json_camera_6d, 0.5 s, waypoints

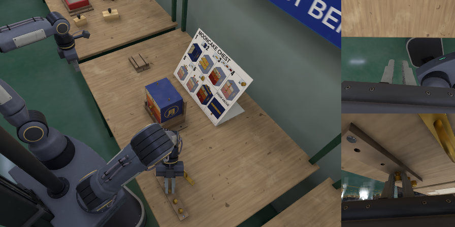R -3 318 988, 0 97 23, 100 -1 1, 14. L -423 -210 1073, -1 57 82, 43 74 -51, 16. Base. Camera 1023, 0 -57 -82
{"right": {"position": [-0.003, 0.318, 0.988], "rotation": [-0.009, -0.226, 0.974, 1.000, -0.006, 0.007], "gripper": 0.014}, "left": {"position": [-0.423, -0.210, 1.073], "rotation": [0.902, -0.352, 0.250, 0.432, 0.744, -0.510], "gripper": 0.016}, "base": [0.000, 0.000, 0.000]}

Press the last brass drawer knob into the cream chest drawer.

{"right": {"position": [-0.017, 0.251, 0.955], "rotation": [0.081, -0.322, 0.943, 0.994, -0.043, -0.100], "gripper": 0.000}, "left": {"position": [-0.424, -0.210, 1.073], "rotation": [0.902, -0.351, 0.251, 0.432, 0.744, -0.510], "gripper": 0.016}, "base": [0.000, 0.000, 0.000]}
